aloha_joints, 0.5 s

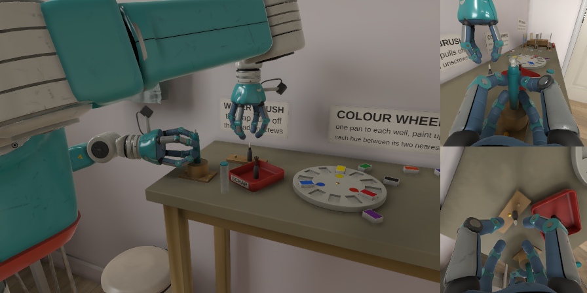R joints 93 40 -88 62 103 -83 -141, 587 -206 947, -1 -1 -100, -100 0 1, 42, tips 0 -27 123, 27 0 123, 0 28 123, -27 0 123. L joints 28 7 -45 98 -146 20 -54, 456 -130 934, 50 -87 -1, -61 -36 71, 20, tips 0 16 122, 17 0 122, 0 -17 122, -17 0 122. Torso joints 425. Base. Camera -84 -558 1187, 78 51 -35, 54 -84 -3
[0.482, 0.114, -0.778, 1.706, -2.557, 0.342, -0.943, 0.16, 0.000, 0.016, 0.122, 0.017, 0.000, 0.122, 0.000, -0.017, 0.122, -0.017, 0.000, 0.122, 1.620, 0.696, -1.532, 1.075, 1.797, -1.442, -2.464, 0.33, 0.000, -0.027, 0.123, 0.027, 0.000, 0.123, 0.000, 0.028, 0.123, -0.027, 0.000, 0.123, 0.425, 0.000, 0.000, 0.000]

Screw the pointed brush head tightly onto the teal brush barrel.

[0.482, 0.115, -0.778, 1.706, -2.557, 0.342, -0.943, 0.04, 0.002, -0.003, 0.111, -0.009, 0.005, 0.106, 0.007, 0.004, 0.109, 0.003, 0.005, 0.110, 1.609, 0.701, -1.529, 1.085, 1.788, -1.428, -2.488, 0.29, 0.000, -0.023, 0.123, 0.023, 0.000, 0.123, 0.000, 0.024, 0.123, -0.022, 0.000, 0.123, 0.424, 0.000, 0.000, 0.000]
